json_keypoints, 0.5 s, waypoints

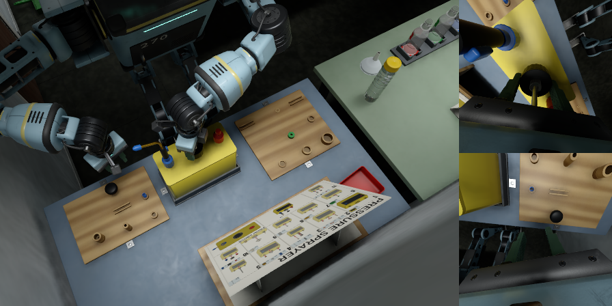R 379 -328 162, 0 2 -100, 33 -95 -2, 40. L 472 -101 219, 0 0 -100, -72 69 0, 57. Base. Camera 895 -216 1141, -35 20 -92, 49 87 0
{"right": {"points": [379.1, -329.7, 282.2, 368.9, -299.4, 162.7, 388.5, -356.2, 161.8]}, "left": {"points": [471.8, -101.5, 339.1, 444.1, -74.6, 219.2, 499.9, -127.8, 219.1]}, "base": [0.0, 0.0, 0.000]}

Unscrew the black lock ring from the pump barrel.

{"right": {"points": [379.6, -330.3, 282.5, 369.2, -299.9, 163.0, 388.8, -356.6, 162.0]}, "left": {"points": [472.1, -102.6, 339.6, 440.4, -115.8, 219.8, 502.9, -91.0, 219.4]}, "base": [0.0, -0.1, 0.000]}
